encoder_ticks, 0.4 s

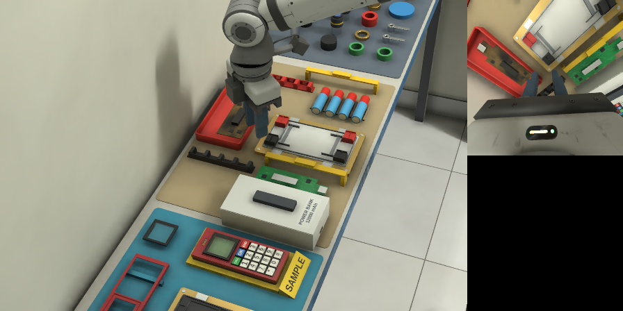R joints -6 42 72 -1 67 -39, 704 70 58, -1 -1 -100, -71 70 0, 27. Torso joints 353. Camera 387 948 896, 28 -66 -70, -95 -32 -7
1975,2523,2864,2042,2810,1606,27,353

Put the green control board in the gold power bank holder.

1943,2484,2931,2044,2784,1851,27,353
